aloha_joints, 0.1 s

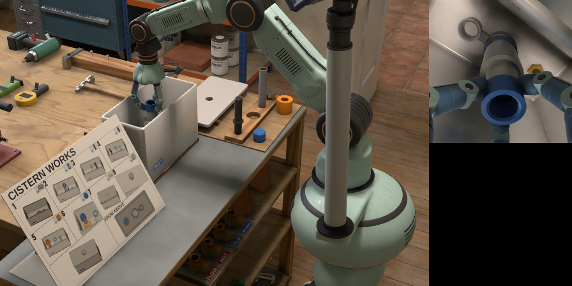R joints 0 36 75 1 64 -95, 588 -2 191, -1 1 -100, -8 100 1, 28, tips 0 -20 145, 21 12 145, -19 11 145. Torso joints 316. Base. Camera -378 1398 1162, 39 -74 -55, -88 -47 -1
[0.008, 0.634, 1.316, 0.014, 1.125, -1.664, 0.20, 0.000, -0.020, 0.145, 0.021, 0.012, 0.145, -0.019, 0.011, 0.145, 0.316, 0.000, 0.000, 0.000]

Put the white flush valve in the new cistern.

[0.008, 0.630, 1.325, 0.014, 1.120, -1.662, 0.00, 0.000, -0.012, 0.142, 0.010, 0.005, 0.141, -0.008, 0.005, 0.141, 0.316, 0.000, 0.000, 0.000]
